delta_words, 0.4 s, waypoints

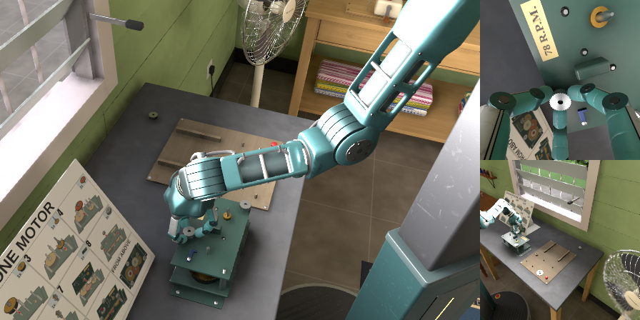R -38 796 590, 0 100 0, 46 0 -89, 23, tips 0 -19 152, 17 10 153, -18 10 152. Base. Camera 892, 6 70 71, 100 -9 0

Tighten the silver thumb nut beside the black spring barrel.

R left 3 up 2 near 1 cw 51 close 19t500516491i479489487m519489488 B500500500
